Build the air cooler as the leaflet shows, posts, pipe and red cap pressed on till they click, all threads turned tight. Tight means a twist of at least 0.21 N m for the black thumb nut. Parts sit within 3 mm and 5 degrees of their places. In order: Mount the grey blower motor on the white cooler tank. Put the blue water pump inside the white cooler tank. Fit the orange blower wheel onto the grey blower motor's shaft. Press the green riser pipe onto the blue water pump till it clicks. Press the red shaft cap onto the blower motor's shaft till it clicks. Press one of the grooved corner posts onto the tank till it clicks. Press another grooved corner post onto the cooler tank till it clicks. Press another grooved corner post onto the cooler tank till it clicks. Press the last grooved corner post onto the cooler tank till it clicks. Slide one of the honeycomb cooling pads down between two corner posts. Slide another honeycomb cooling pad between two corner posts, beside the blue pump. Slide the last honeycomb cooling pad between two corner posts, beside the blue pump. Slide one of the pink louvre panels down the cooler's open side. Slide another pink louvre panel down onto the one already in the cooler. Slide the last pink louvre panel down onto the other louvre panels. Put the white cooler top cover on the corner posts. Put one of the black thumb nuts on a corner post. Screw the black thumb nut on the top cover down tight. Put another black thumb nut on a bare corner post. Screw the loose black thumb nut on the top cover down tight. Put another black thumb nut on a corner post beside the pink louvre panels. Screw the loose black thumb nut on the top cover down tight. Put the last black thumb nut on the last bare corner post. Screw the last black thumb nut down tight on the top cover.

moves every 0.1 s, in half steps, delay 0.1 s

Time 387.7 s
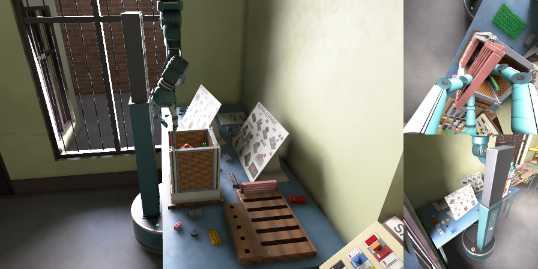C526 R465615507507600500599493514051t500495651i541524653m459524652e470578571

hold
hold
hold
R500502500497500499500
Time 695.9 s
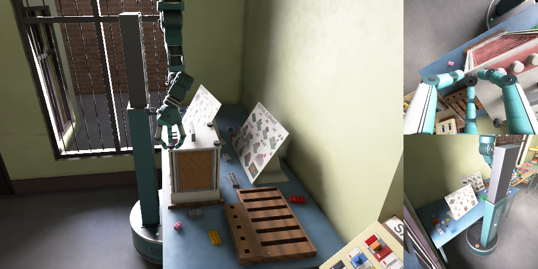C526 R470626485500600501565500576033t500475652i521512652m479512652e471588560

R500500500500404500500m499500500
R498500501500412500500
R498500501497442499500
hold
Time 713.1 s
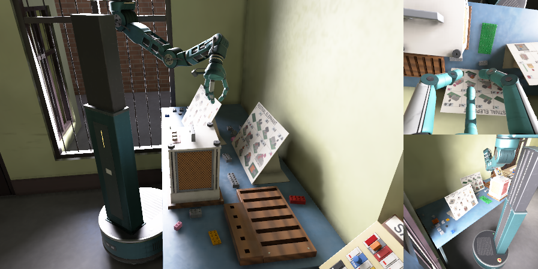C526 R519602557500600500524500597038t500473652i523513653m476514653e469566605

R497500495 B522501545
B516501535
B511501523
B506501512
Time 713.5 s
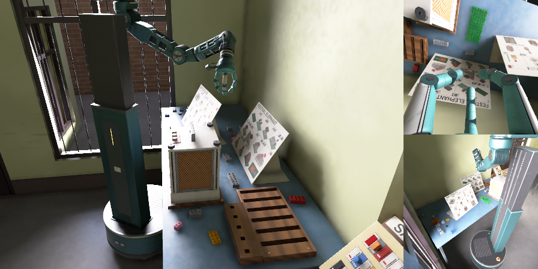C526 R530602581500600500512500599038t500473652i523513653m476514653e473566620

R497498492
hold
hold
hold
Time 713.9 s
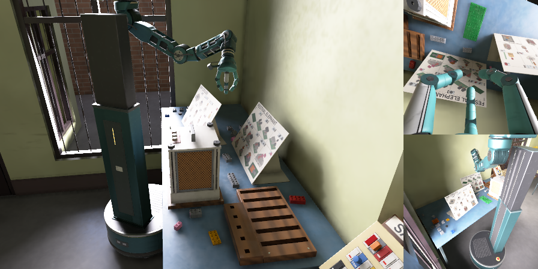C526 R530602582500600500511500599038t500473652i523513653m476514653e474566621

hold
R493504536500490500500 B500500500
R484510570500480500500
R477516596500472500500
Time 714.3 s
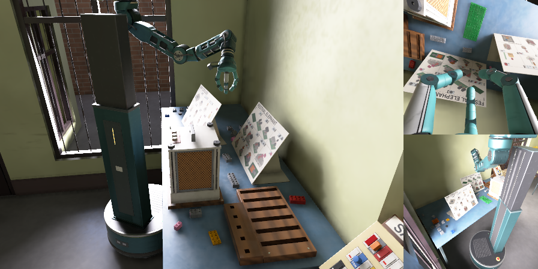C526 R529602586500600500507500600038t500473652i523513653m476514653e472571625

R471516605500470500500
R467518610500468500500
R466520609501466502500
R464520605501464502500
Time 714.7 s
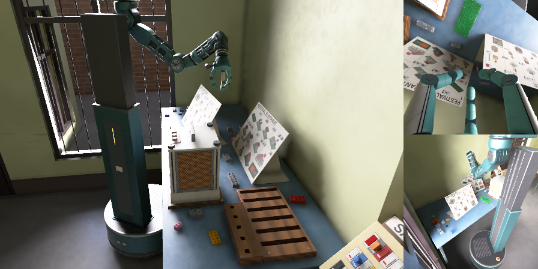C526 R524606608501600499485501599038t500473652i523513653m476514653e464584637

R461520605501462502500
R458520604500462500500
R457522605500460500500
R456522603501458502500
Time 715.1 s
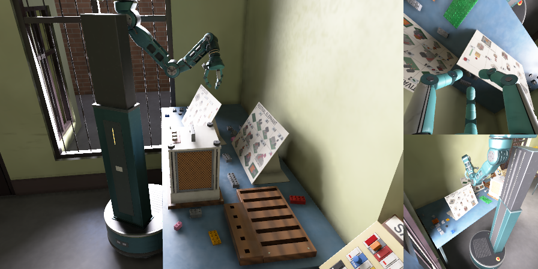C526 R515610630501600499459501591038t500473652i523513653m476514653e454594648

R454524602501458502500
R453524600503458501500
R451524600503456501500
R449524598501454502500
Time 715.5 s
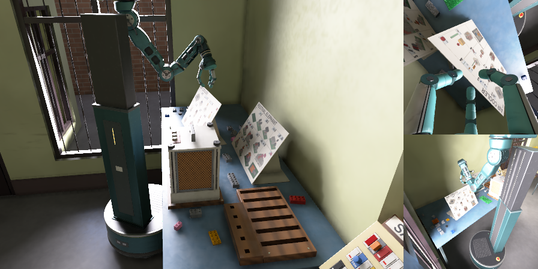C526 R506615651500600500433500574038t500473652i523513653m476514653e443600655

R449526598500452500500
R449526598500452500500
R449526601503450501500
R448528599501450502500
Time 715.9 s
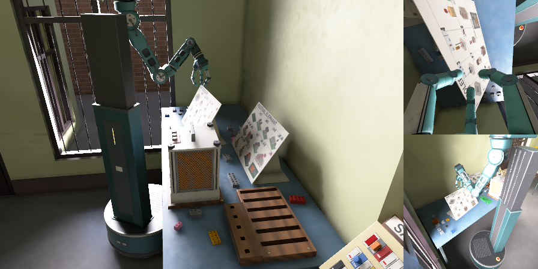C526 R495620672500600499412501547038t500473652i523513653m476514653e431604660

R449528598501450502500
R449526598503450501500
R449526598503452501500
R448526596502452499500
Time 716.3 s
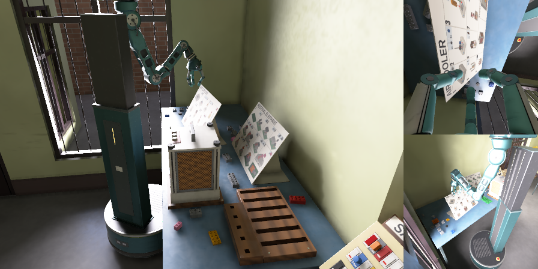C526 R485626692500600500401500513038t500473652i523513653m476514653e423606663

R447526597500452500500
R447526597501454502500
R447528597501456502500
R447534595503458501500
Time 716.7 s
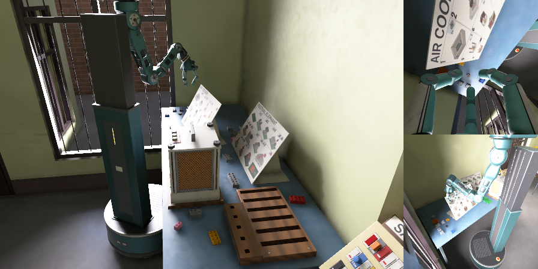C526 R474631712500600499402500479038t500473652i523513653m476514653e419607667

R447542590503458501500
R448556582503462501500
R455570573503468501500
R462586559501476502500
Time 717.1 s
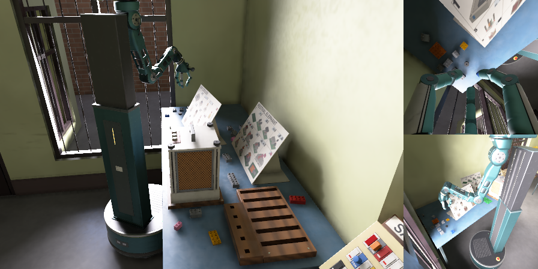C526 R463641731500600500412500452038t500473652i523513653m476514653e416606669

R470598546502482499500
R481606529502488499500
R488612515502494499500
R497610507503498501500
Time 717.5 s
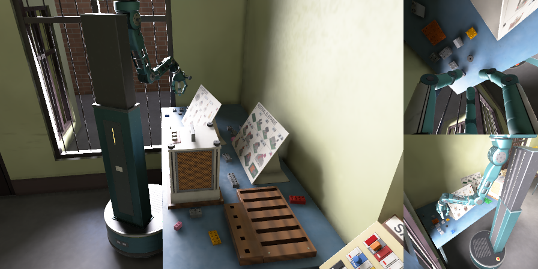C526 R457662739500600499419500442038t500473652i523513653m476514653e414607670

R500606500
R503588498
R502570499
R502538499
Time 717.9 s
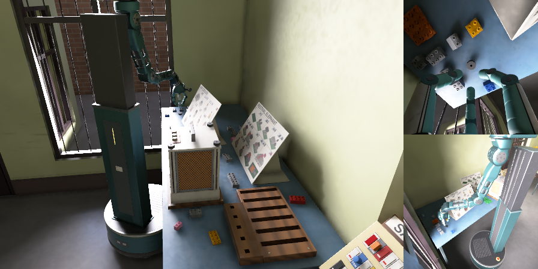C526 R457682740500600500419500441038t500473652i523513653m476514653e415606673

hold
hold
hold
R500500500
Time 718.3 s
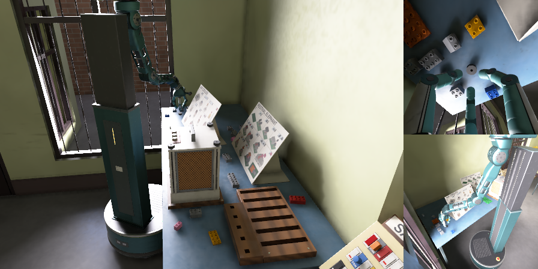C526 R457685740500600501419500441038t500473652i523513653m476514653e415605673

hold
hold
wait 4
R502500499
hold
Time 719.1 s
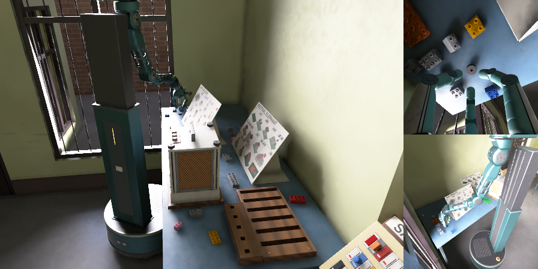C526 R457685740500600501419500441038t500473652i523513653m476514653e416605673

hold
hold
R501520497
R502540496
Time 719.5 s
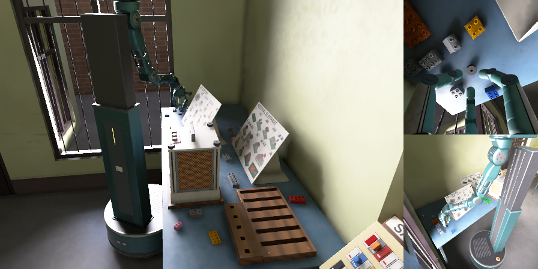C526 R457686739500600500419500441038t500473652i523513653m476514653e416605673

R503544498
R503536501
R500528500
R500522500
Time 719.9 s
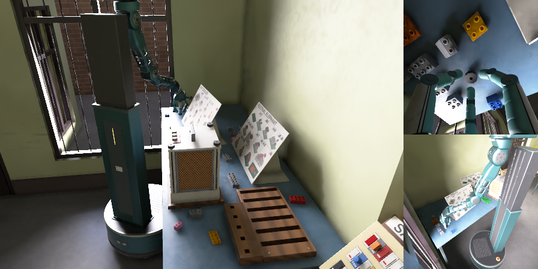C526 R458694739500600500419500441038t500473652i523513653m476514653e418603677

hold
R500504500
hold
hold
Rt500503500i497498500m503498500
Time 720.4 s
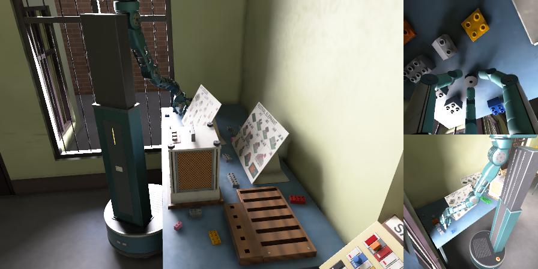C526 R458696739500600500419500441038t500473652i523513653m476514653e419603679

Rt500508500i492495500m508496500
Rt500507500i495497500m505497500
Rt500504498i494496497m506496497
Rt500502500i497498500m502499500
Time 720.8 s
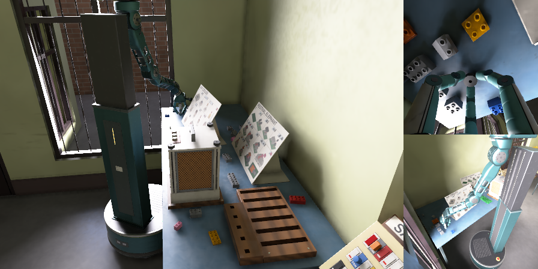C526 R458696739500600500419500441025t500479652i518510653m482510652e419603679

Rt500504499i494497498m505497498
Rt500509497i489493495m511494495
Rt500511495i485491492m515491492
Rt500509496i489493494m512493494
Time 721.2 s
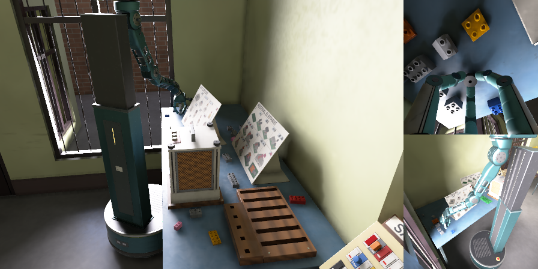C526 R458696739500600500419500441022t500481652i516509652m483510652e419603678

hold
hold
R503468501
R506432501
R514406503500504500500
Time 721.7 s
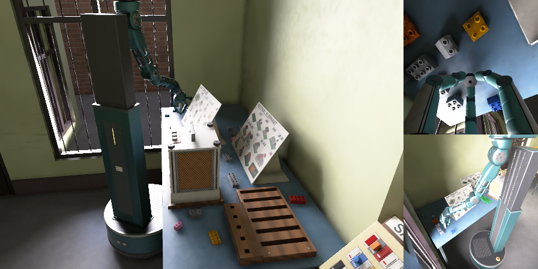C526 R458689739500600501419500441022t500481652i516509652m483510652e417605675

R523398506498510501500t500509496i488493494m513492494
R537396512498514501500t500511495i486492492m514491492
R545398514500516500500t500512494i484491491m516490491
R548400514500516500500
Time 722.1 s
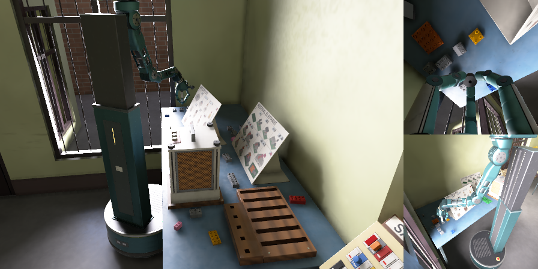C526 R465668741500600501414500449021t500481652i516509652m483510652e418605674

R549398513498516501500t500512495
R548400511498516501500
R547398510499516498500
R546400508499516498500
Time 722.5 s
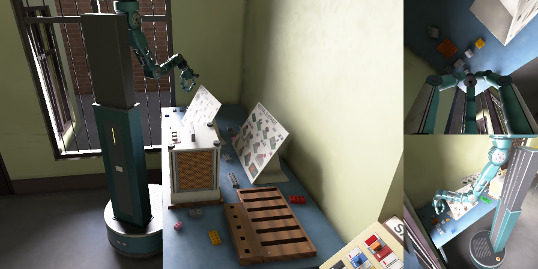C526 R475647743500600501409500459021t500481652i516509652m483510652e424601681

R549400509500516500500
R550400508498516501500
R549400506498516501500
R548402504500516500500
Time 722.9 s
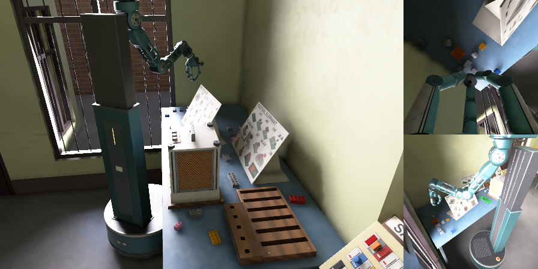C526 R485626745500600500405500470021t500481652i516509652m483510652e433593689

R545408504500516500500
R538422504500512500500
R530440502500510500500
R517466501
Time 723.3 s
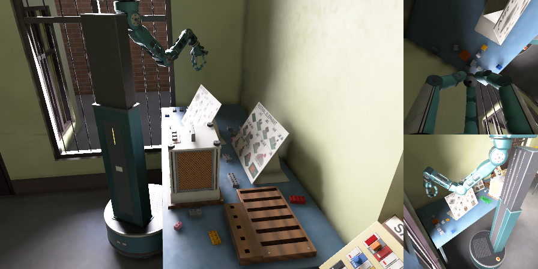C526 R493610745500600501402500479021t500481652i516509652m483510652e441584696

hold
hold
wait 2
Rm515490492
B498500496
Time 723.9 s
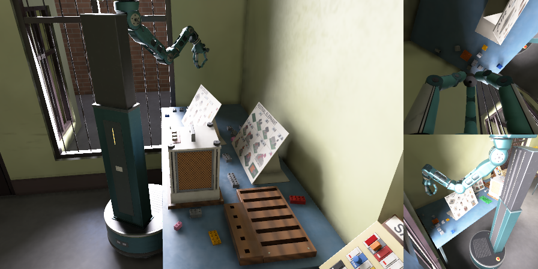C526 R494608745500600501402500480021t500481652i516509652m483510652e441583696

B493500488
Rm515490492 B488500478
Rm515490492 B483500469
R500496493500500500500m515490492 B479501461
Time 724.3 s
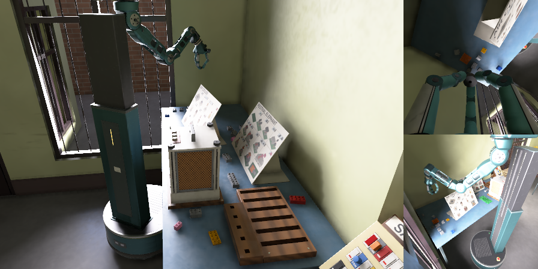C526 R498609737500600500401500485021t500481652i516509652m483510652e443583690

Rm515490492 B474501453
Rm515490492 B470501446
R501500497m515490492 B466502440
Rm515490492 B463502432
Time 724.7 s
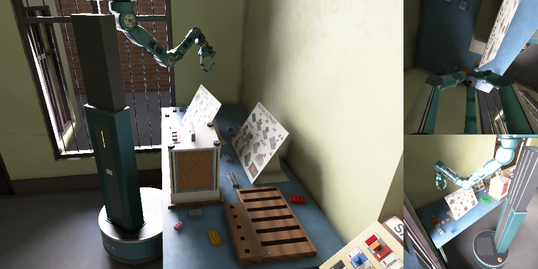C526 R508609709500600500400500500021t500481652i516509652m483510652e447583671

Rm515490492 B460503428
Rm515489492 B457503424
Rm515489492 B455503419
Rm515489492 B453504417
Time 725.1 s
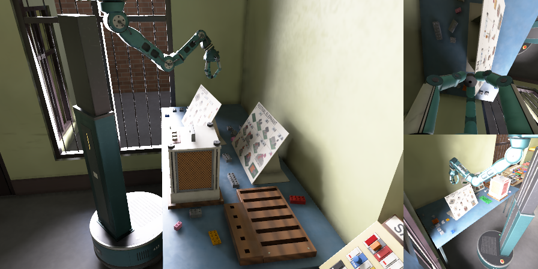C526 R515609666500600500402500522021t500481652i516509652m483510652e446583643

R497498499m515489492 B453504415
Rt500512494m515489491 B452504414
Rm515489491 B452504415
Rm515489492 B452504415
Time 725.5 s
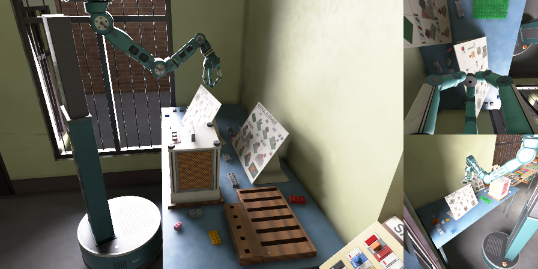C526 R511609617500600500411500545021t500481652i516509652m483510652e439583612

Rm515489492 B454504418
Rm515489492 B455504420
Rm515489492 B457503424
Rm515489492 B460503430
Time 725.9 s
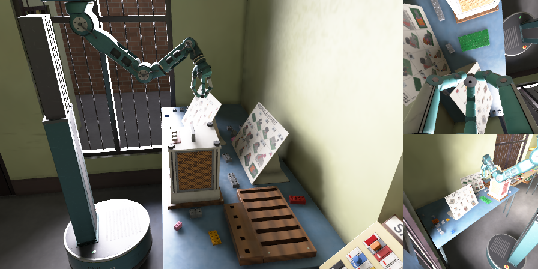C526 R496608574500600500424500565021t500481652i516509652m483510652e425583586

Rm515489491 B463503434
Rm515489491 B466503439
R502500503i485492492m515489491 B470502448
Rm515489492 B475502456
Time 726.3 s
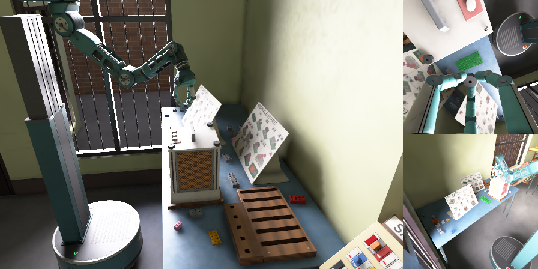C526 R477608544500600500437500578021t500481652i516509652m483510652e410583569

Rm515489492 B479502463
R502502503m515489492 B483501470
Rm515489491 B488501480
R502502503i485492492m515489491 B494501488
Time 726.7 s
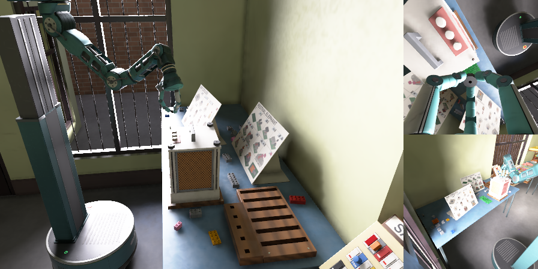C526 R466608531500600500444500583021t500481652i516509652m483510652e401583562

Ri485492492m515489491
Ri485492492m515489492
Ri485492492m515489492
R503500501i485492492m515489492
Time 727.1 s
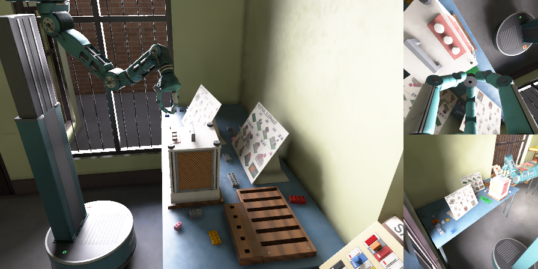C526 R466609531500600500444500583021t500481652i516509652m483510652e401583561

Ri485492492m515489491
Ri485492492m515489491
Ri485492492m515489491
Ri485492492m515489491
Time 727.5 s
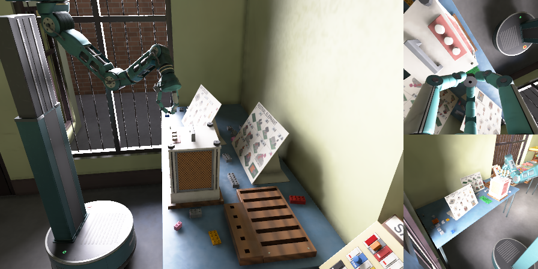C526 R466608530500600500445500583021t500481652i516509652m483510652e401583561

Ri485492492m515489492
R500500500i485492492m515489492
Ri485492492m515489492 B500500500
R496516498i485492492m515489491
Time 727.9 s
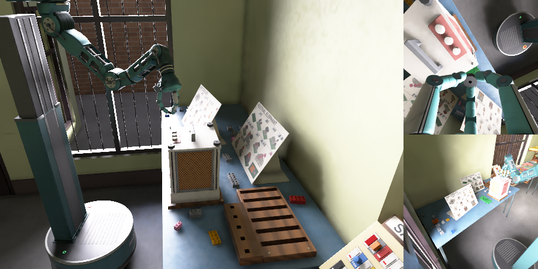C526 R466609530500600500445500583021t500481652i516509652m483510652e401583561

R493536497500502500500i485492492m515488491
R493546497i485492492m515488491
R497540499i485492492m515488491
R498528501i485492492m515488491
